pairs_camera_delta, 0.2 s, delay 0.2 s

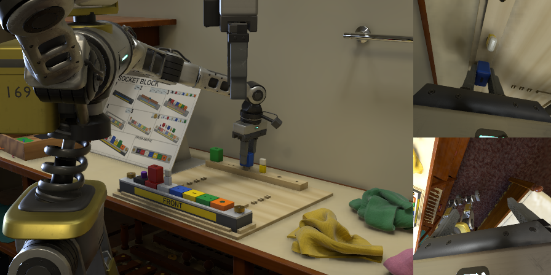R 41 -76 842, 0 97 24, 0 24 -97, 110. L 124 66 1868, -7 95 31, -66 19 -72, 25. Base. Camera 1361, 0 -97 -24

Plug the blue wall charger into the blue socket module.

R: position x=+0 y=+0 z=+0 | L: position x=-13 y=-20 z=-27 rotation rx=-0.5 ry=-0.1 rz=+0.6 grip=-24 | base forward=+0 left=+0 turn_left=+0.0
